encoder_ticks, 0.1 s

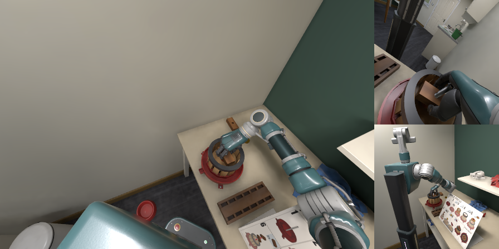R joints 46 23 -55 71 93 -95 -97, 465 -26 136, -11 10 -99, -69 71 14, 38, tips 15 19 124, 24 72 125, 7 72 125, -10 42 56, -22 41 51. Torso joints 850. Base. Camera 123 26 763, 55 23 -80, 39 -92 0
2574,2308,1421,2854,3105,964,947,38,15,19,124,24,72,125,7,72,125,-10,42,56,-22,41,51,850,0,0,2048

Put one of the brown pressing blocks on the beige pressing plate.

2577,2308,1423,2859,3107,961,953,40,15,18,124,24,74,125,7,74,125,-10,42,56,-21,40,52,850,0,0,2048
